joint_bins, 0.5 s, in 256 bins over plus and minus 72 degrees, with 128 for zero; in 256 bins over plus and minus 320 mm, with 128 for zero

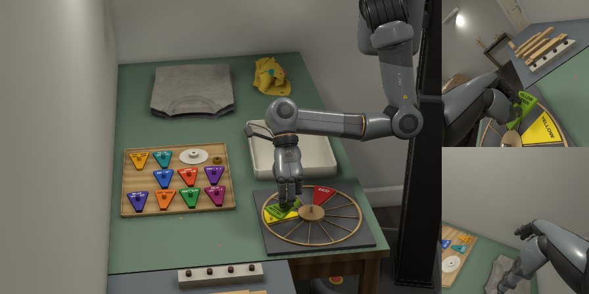R joints 107 33 -67 71 -106 88 -120, 587 91 488, 0 0 -100, 100 0 0, 96, tips 17 -13 122, 29 106 123, 6 107 125, -18 107 121. L joints -19 12 16 115 -25 -100 86, 284 545 96, -2 8 -100, 32 -95 -8, 3, tips 17 -36 123, 24 -57 125, 6 -55 124, -14 -42 56. Torso joints 717. Base. Camera 129 2055 1189, 17 -83 -52, -98 -18 -3

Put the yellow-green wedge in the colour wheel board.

128 128 128 128 128 128 128 255 128 128 128 128 128 128 128 128 128 128 128 128 126 128 127 126 128 131 130 0 128 128 128 128 128 128 128 128 128 128 128 128 128 128 128 128
